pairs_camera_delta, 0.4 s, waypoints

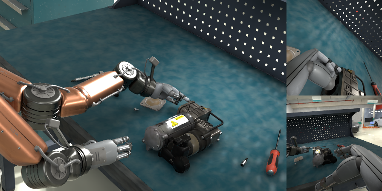R -87 111 1103, -3 -4 100, 99 -11 2, 81, tips 13 -10 103, 18 89 104, 3 90 105, -11 90 102. L 133 14 1476, 86 46 -22, -27 4 -96, 0, tips 18 -37 67, 15 -38 104, 5 -37 63, -9 -34 56. Camera 874, 9 -84 -54

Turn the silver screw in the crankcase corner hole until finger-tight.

R: position x=+0 y=+0 z=+0 | L: position x=-1 y=+10 z=+9 thumb thumb_x=+0 thumb_y=+0 thumb_z=+0 index index_x=-1 index_y=-3 index_z=+1 middle middle_x=+0 middle_y=+0 middle_z=+0 ring ring_x=+0 ring_y=+0 ring_z=+0
